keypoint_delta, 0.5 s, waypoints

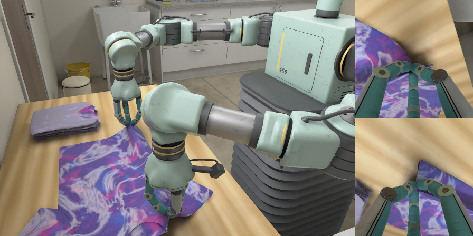R -159 448 787, 0 100 0, 36 0 -93, 0, tips 0 -3 147, 10 7 147, -7 4 147. L -16 448 412, 1 100 0, 36 0 -93, 3, tips 0 3 148, 10 -7 147, -10 -7 147. Base. Camera 509, 0 49 87, 100 0 0

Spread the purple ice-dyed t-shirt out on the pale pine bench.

R499487500490499524509500475t500524484i472483478m526485478 L500488500506499481491499518t500476484i473517479m526516479
